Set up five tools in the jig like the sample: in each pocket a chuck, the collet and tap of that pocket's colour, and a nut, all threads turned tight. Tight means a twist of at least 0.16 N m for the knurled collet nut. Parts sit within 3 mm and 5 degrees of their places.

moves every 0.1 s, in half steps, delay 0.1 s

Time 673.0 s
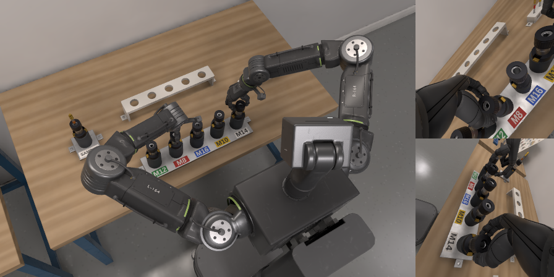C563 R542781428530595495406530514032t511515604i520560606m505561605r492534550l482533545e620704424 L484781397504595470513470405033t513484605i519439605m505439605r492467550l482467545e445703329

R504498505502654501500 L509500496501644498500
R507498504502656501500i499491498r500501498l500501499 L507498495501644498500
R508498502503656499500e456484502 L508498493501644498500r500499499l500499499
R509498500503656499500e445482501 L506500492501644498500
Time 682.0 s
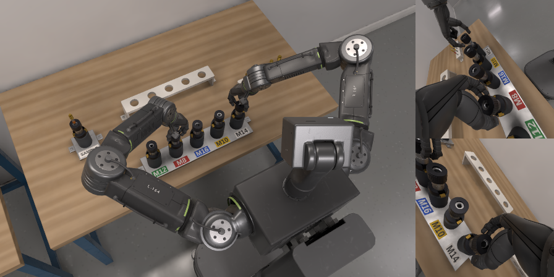C563 R542781427526595484420531551044t513511604i520568605m505568605r491533553l482533547e620704424 L484781396481595476442469424043t513489605i520433605m505433606r491465550l482466546e445704329

R499500493499344502500t500501500i500499500r500500502l501499502 L496498503503354499500m501500500r500500503l500500503e496504494
R500498491498344504500 L495498502503352499500r500500502l500500501
R502498492498342504500l500500501 L494498499503352499500l500500501
R503498490498342504500 L493498496502352501500l500500501e515488528
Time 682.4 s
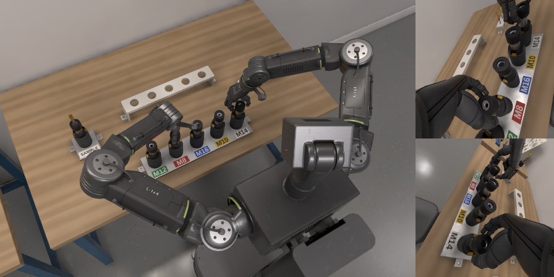C563 R542781427529595510409530471042t513512604i520567605m505567605r492533555l482532549e621710425 L484781396505595470516469406043t513489605i520433605m506433606r491466554l482467549e445704329

R505500491499342502500l500501501e459528510 L493498496502352501500r500500501e521486538
R506498492497342501500e448516510 L494498495501354503500e528478546
R506498492497342501500e437488504 L495498493501354503500l501500501e536474552
R507498495498350499500l500500501e429458498 L498498490501354503500e545464557
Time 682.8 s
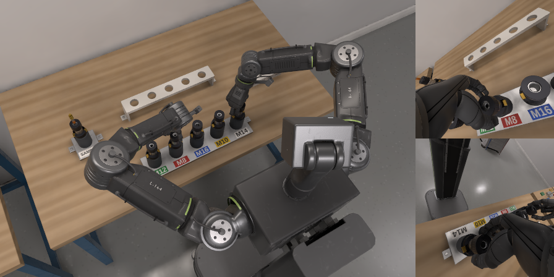C563 R543781427511596528465530411042t513512604i520567605m505567605r492533555l482533549e614713427 L483781396526595484580470448043t513489605i520433605m506433606r491466555l482467550e449701335

R506498496500390500500e442454495 L499500488499352502500r500501501e555454559
R504498497500438500500 L499498488499360502500e558452554
R503498499 L500498491499398502500e544466541
hold
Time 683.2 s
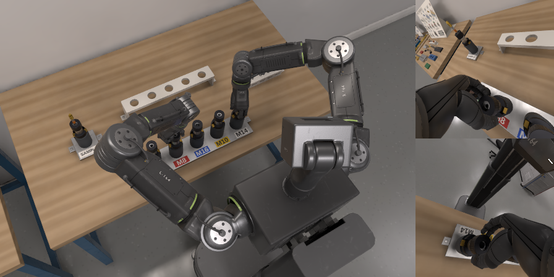C563 R543781427496596529510529405043t513511605i520567605m505567605r492533555l482532550e607707426 L483781396529595506594470517043t513489605i520433605m506433606r491467556l482467550e457694343

L502498496499476502500
hold
hold
hold
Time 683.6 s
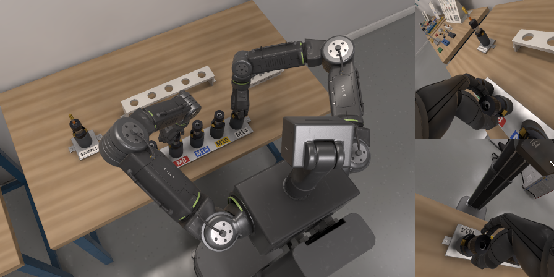C563 R543781427496596529511529405043t513511604i520567605m505567605r492533555l482532550e607707426 L483781396528596509592471527043t513489605i520433605m506433606r491467556l482467550e458693344

L501498498
Rt500505500i500495500m500495500 Lt500495500i500505500m500506500
hold
R501498498500502500500t500501500i500495500m500495500 L501498498500502500500t500495500i500505500m500506500
R500498496500504500500t500499500i500495500m500495500 L501500498500504500500t499500500i500505500m500506500
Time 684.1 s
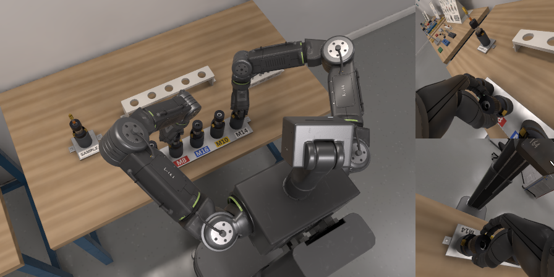C563 R543781427497596529511529405036t513513605i520562605m505562605r492533555l482532550e607707426 L483781396528596508592471527036t513486605i520437605m506438606r491467556l482467550e458693344

R500498496500512500500i500495500 L501500498500512500500i500503500m500501499
R499498497500520500500i500499500m500495500 L501500498500520500500t500493499i499502500m500503499r500500499l500500499
R498498499500550500500t500505500i500498500m500499500 L502498501500548500500t501486497i499504499m500505498r500500498l500500498
R497500501500590500500t501511499i499496499m500498499r500501499l500501499e522486496 L501498503500584500500t501482496i499506498m499507497r500500497
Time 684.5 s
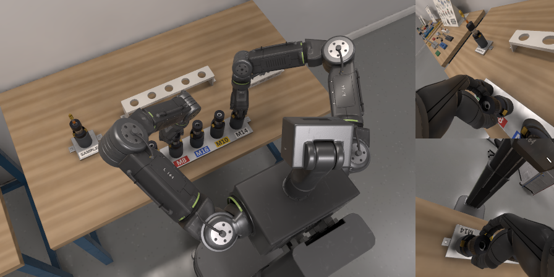C563 R543781427500596529499529404036t512511605i520560606m505560606r492533555l482532550e608707426 L483781396529596505594471516034t513485605i520438606m506439605r491467555l482467549e458693344

R495500502500624500500t502517497i499493498m500495498r500500497l501500498 L502498505500616500500l501500498
R495500502500644500500t502514497m500493497 L502498505500634500500i499509499m500509498r500500498l501500498e460522455
R494498504500652500500t502514497i499492498m500492497r500500498l501500498e546492494 L504498505500640500500t500485497r500500498e449544450
R495498504500654500500r500500498l501500498e546498494 L504498505500642500500i499509499r500500498l500500498
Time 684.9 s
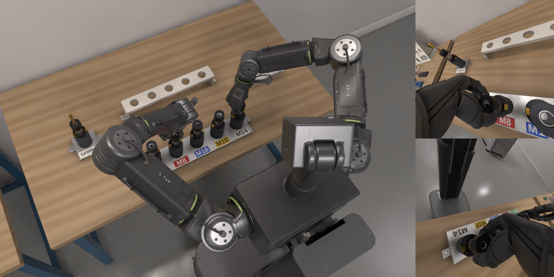C563 R542781427521595522435530430033t512515604i520559605m506561605r492533552l482533548e614704425 L483781396525596485583471452033t513484604i520438606m505439605r492467552l483467547e452695337

R497498505501654503500t503514498r500500498e543502495 L507500504501644498500e451556446
R499498506501654503500r500500498l500500498e534500495 L508500502501644498500m500509497r500500498l500500498e459552452
R502498505501654503500e524504497 L509500500501644498500
R502498505501656503500r500500498l500500498 L510500498501644498500r500499498l500499498
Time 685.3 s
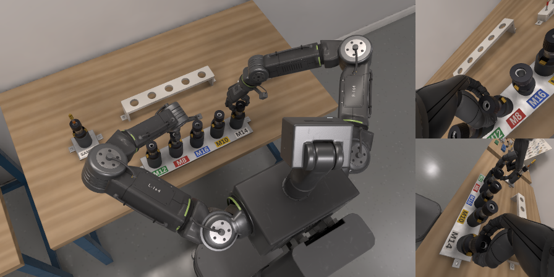C563 R542781428530595498405530504032t512515604i520559605m506561605r492533550l482533546e620704424 L483781397507595471523470407033t513484604i520439606m505439605r492467550l482467545e446703330

R504498505502656501500 L511500496500644500500
R507498504502656501500 L509498496501644498500
R508498502502656501500 L508498493501644498500
R508498502503656499500t503513498r500501499l500501499e453488503 L508500493501644498500t500484497r500499499l500499499e500536518
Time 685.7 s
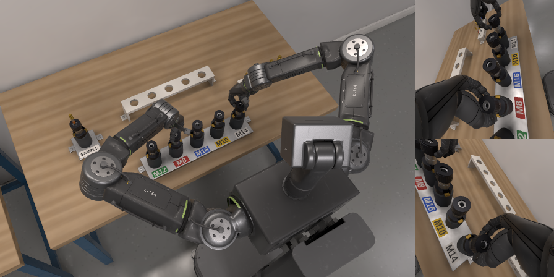C563 R542781428518595476442530575032t512515604i520560605m506561605r492533549l482533544e619702424 L484781397484595475449470420033t513484605i520439606m505439605r492466549l482466544e443708328

R510498498503654499500e439480501 L507500490501644498500e504532527
R511498496501654498500e431476499 L505500489500646500500e511528537
R512498495501656498500e423466492 L504498488500646500500e517518542
R510498494502656496500m499490497r500501499l500501499e418458485 L503498490500646500500r500499499e521512547
